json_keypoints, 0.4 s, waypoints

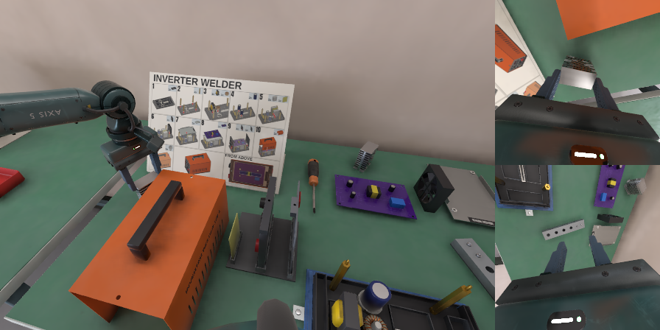R 306 -412 1070, 41 -1 -91, 89 22 40, 43. L 505 307 895, 1 -1 -100, -81 58 -1, 62. Base. Head 6 41. Camera 114 9 1297, 75 8 -65, 10 -99 0
{"right": {"points": [256.1, -410.4, 1179.2, 277.5, -418.5, 1057.3, 334.0, -404.8, 1082.8]}, "left": {"points": [504.0, 307.5, 1015.2, 471.4, 330.6, 894.8, 537.7, 283.1, 895.5]}, "base": [0.0, 0.0, 0.000], "head": [0.102, 0.709]}

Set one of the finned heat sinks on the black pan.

{"right": {"points": [256.0, -410.5, 1179.2, 277.4, -418.6, 1057.2, 333.9, -404.9, 1082.8]}, "left": {"points": [515.8, 287.8, 1153.3, 490.1, 311.2, 1033.0, 542.4, 262.3, 1033.6]}, "base": [0.0, -0.1, 0.000]}
